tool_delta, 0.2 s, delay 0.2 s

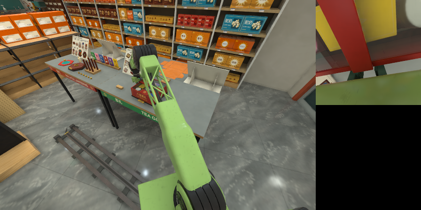R -193 723 1030, 12 99 -8, -57 0 -82, 22. Base. Head -16 43. Camera 746, 0 69 73, 100 0 0

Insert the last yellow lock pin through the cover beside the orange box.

R500501496500500500500 B500500500
